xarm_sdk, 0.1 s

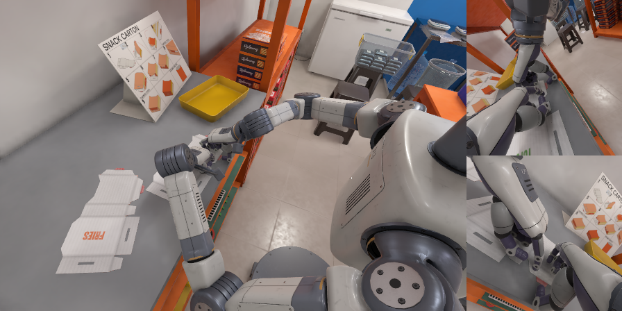R 522 -85 -2, 7 0 -100, 100 7 7, 30, tips 16 16 107, 16 78 108, 6 44 75, -10 40 66, -21 39 60. L 523 6 0, 2 -10 -99, -16 98 -11, 0, tips 33 -78 95, 29 -112 120, 6 -41 64, -10 -37 59, -22 -37 54. Base. Camera 282 397 579, 24 -65 -72, -88 -45 11
right.set_servo_cartesian([522.5, -84.8, -1.9, 176.1, 0.0, 94.0])
right.set_gripper_position(263)
right.move_thumb(16.1, 16.1, 106.8)
right.move_index(15.9, 77.8, 107.6)
right.move_middle(6.2, 43.7, 74.5)
right.move_ring(-9.6, 40.3, 65.9)
right.move_little(-20.9, 39.1, 59.6)
left.set_servo_cartesian([523.2, 6.5, 0.0, -173.9, 0.4, -170.7])
left.set_gripper_position(0)
left.move_thumb(32.9, -77.9, 94.8)
left.move_index(28.8, -112.0, 120.2)
left.move_middle(5.7, -40.6, 64.3)
left.move_ring(-9.6, -37.4, 59.0)
left.move_little(-22.2, -37.3, 54.5)
base.move(0.0, 0.0, 0.0)

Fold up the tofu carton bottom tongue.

right.set_servo_cartesian([530.1, -85.6, -4.9, 176.1, 0.0, 94.0])
right.set_gripper_position(262)
right.move_thumb(16.6, 15.5, 106.7)
right.move_index(15.7, 78.0, 107.6)
right.move_middle(6.2, 43.7, 74.6)
right.move_ring(-9.6, 40.2, 65.1)
right.move_little(-21.5, 39.1, 58.8)
left.set_servo_cartesian([524.3, 5.9, -9.3, -174.9, 0.2, -170.8])
left.move_thumb(33.3, -78.2, 95.0)
left.move_index(28.4, -109.7, 121.7)
left.move_middle(5.7, -40.6, 64.2)
left.move_ring(-9.6, -37.5, 58.9)
left.move_little(-22.1, -37.5, 54.7)
base.move(0.1, 0.0, 0.0)
